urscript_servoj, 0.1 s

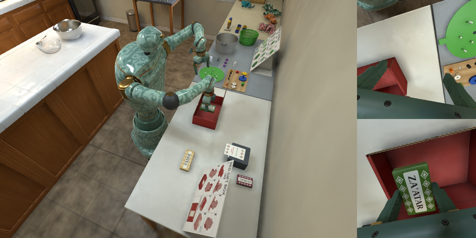R joints 114 16 -103 86 127 -95 96, 540 -44 127, 9 0 -100, -3 100 0, 57. L joints 125 59 -94 130 137 -112 79, 408 232 210, 18 0 -98, 47 88 9, 110. Torso joints 268. Base. Camera 666 -878 1030, -24 58 -78, 93 37 -1
servoj([1.9833, 0.2742, -1.7978, 1.5049, 2.2159, -1.6641, 1.6780]) # right
rq_move(122) # right
servoj([2.1830, 1.0304, -1.6425, 2.2769, 2.3945, -1.9513, 1.3782]) # left
rq_move(0) # left
set_torso([0.268])
set_base([0.000, 0.000, 0.0000])

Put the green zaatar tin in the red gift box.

servoj([1.9430, 0.2710, -1.8081, 1.5056, 2.1654, -1.6319, 1.6732]) # right
rq_move(149) # right
servoj([2.1820, 1.0297, -1.6426, 2.2755, 2.3939, -1.9510, 1.3775]) # left
set_base([0.000, 0.000, 0.0003])
